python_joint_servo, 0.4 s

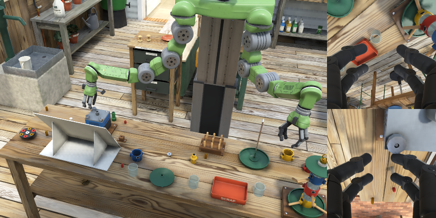R joints 68 21 23 59 140 112 70, 275 -720 141, 2 -20 -98, 100 8 0, 28, tips 19 -22 147, 18 22 146, -18 23 146, -18 -23 147. L joints 35 -4 84 39 129 151 -38, 488 420 311, 17 -12 -98, 58 81 0, 44, tips 18 30 146, 18 -30 147, -18 -29 146, -18 30 147. Torso joints 800. Base. Camera 1712 160 1270, -78 -22 -58, -28 96 1
right.servo_j([1.189, 0.363, 0.403, 1.038, 2.443, 1.963, 1.219])
right.gripper.move(0.028)
right.move_thumb(0.019, -0.022, 0.147)
right.move_index(0.018, 0.022, 0.146)
right.move_middle(-0.018, 0.023, 0.146)
right.move_ring(-0.018, -0.023, 0.147)
left.servo_j([0.607, -0.078, 1.468, 0.680, 2.258, 2.639, -0.662])
left.gripper.move(0.044)
left.move_thumb(0.018, 0.030, 0.146)
left.move_index(0.018, -0.030, 0.147)
left.move_middle(-0.018, -0.029, 0.146)
left.move_ring(-0.018, 0.030, 0.147)
torso.move(0.800)
base.move(0.000, 0.000, 0.000)

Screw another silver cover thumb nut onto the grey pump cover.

right.servo_j([1.104, 0.328, 0.420, 1.074, 2.409, 1.995, 1.283])
right.move_thumb(0.019, -0.022, 0.146)
right.move_ring(-0.018, -0.022, 0.146)
left.servo_j([0.609, -0.076, 1.466, 0.679, 2.260, 2.638, -0.663])
left.move_index(0.018, -0.030, 0.146)
left.move_ring(-0.018, 0.030, 0.146)
base.move(0.000, 0.000, -0.001)
